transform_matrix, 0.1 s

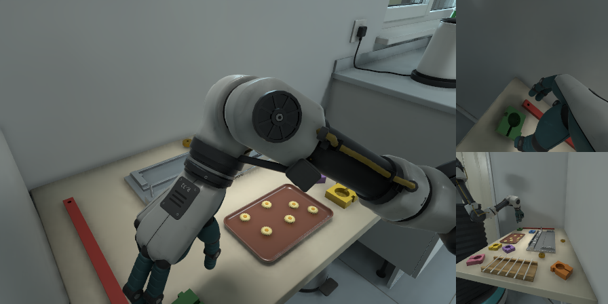R 446 -194 96, 0 0 -100, 72 69 0, 71, tips 15 4 124, 24 90 125, 6 90 125, -10 40 66, -21 39 59. Base. Camera 406 30 425, -4 -85 -53, -100 3 2
matrix: -0.694 0.720 0.002 0.446 0.720 0.694 -0.005 -0.194 -0.005 -0.002 -1.000 0.096; gripper: 0.071; thumb: 0.015 0.004 0.124; index: 0.024 0.090 0.125; middle: 0.006 0.090 0.125; ring: -0.010 0.040 0.066; little: -0.021 0.039 0.059
base: 0.000 0.000 0.000

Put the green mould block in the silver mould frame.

matrix: -0.694 0.720 0.000 0.449 0.720 0.694 -0.002 -0.196 -0.002 -0.001 -1.000 0.094; index: 0.023 0.090 0.125; ring: -0.010 0.041 0.066; little: -0.022 0.040 0.059
base: -0.001 0.000 0.000
